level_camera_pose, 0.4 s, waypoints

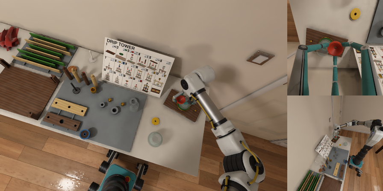R 315 859 331, -1 100 0, -71 0 70, 49, tips 0 -30 199, 27 15 199, -27 16 199. Base. Camera 1001, 10 92 37, 99 -10 0
R579715333499600500429500570049t500500500i500500500m500500500 B500500500

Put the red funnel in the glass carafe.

R594715335500600500429500570034t500512497i483492495m516491495
